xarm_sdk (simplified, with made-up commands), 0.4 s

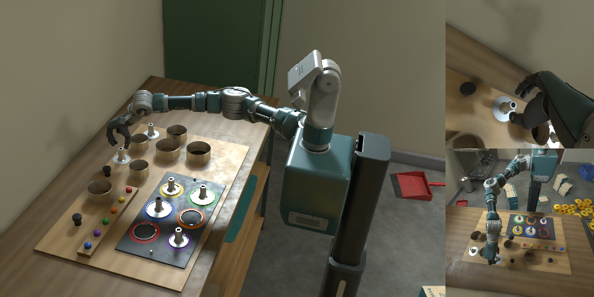R 766 -261 82, -1 0 -100, 98 -18 -1, 38, tips 15 20 125, 23 73 126, 6 73 126, -10 40 66, -22 39 59. Base. Camera 20 1081 1135, 21 -79 -58, -96 -28 4
arm.set_servo_cartesian([766.0, -261.3, 82.3, -179.6, 0.1, 79.8])
arm.set_gripper_position(332)
arm.move_thumb(14.7, 20.4, 124.6)
arm.move_index(23.3, 72.9, 125.5)
arm.move_middle(6.1, 73.0, 125.7)
arm.move_ring(-9.7, 40.0, 65.6)
arm.move_little(-21.7, 39.2, 59.3)
base.move(0.0, 0.0, 0.0)

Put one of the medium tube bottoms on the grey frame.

arm.set_servo_cartesian([765.5, -263.6, 66.6, -179.6, 0.1, 79.8])
arm.set_gripper_position(248)
arm.move_thumb(14.7, 26.4, 124.6)
arm.move_index(23.3, 67.9, 125.5)
arm.move_middle(6.1, 67.0, 125.7)
arm.move_ring(-9.9, 40.8, 65.3)
arm.move_little(-21.5, 39.2, 59.5)
